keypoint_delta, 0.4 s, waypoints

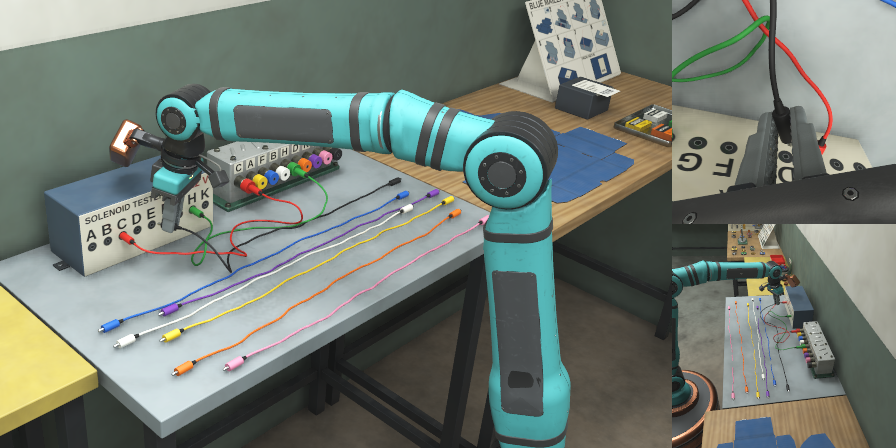R -252 768 1343, -16 99 4, -27 0 -96, 12. Camera 865, 3 49 87, 100 -6 0

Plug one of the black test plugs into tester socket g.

R525510549509499501502499530
